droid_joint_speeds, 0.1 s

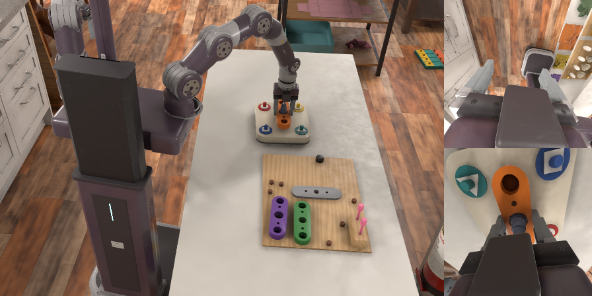R joints 44 52 13 84 1 32 125, 391 -503 74, 0 1 -100, -18 98 1, 54. L joints 24 17 18 90 0 55 -24, 436 353 288, 0 0 -100, 0 -100 0, 94. Torso joints 732. Base. Camera -1220 -594 1219, 75 16 -64, 22 -98 1

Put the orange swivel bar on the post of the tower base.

[-0.01, 0.10, 0.02, -0.07, 0.00, -0.06, 0.01, 0.52, 0.00, 0.00, 0.00, 0.00, 0.00, 0.00, 0.00, 0.00, 0.000, 0.000, 0.000, 0.00]
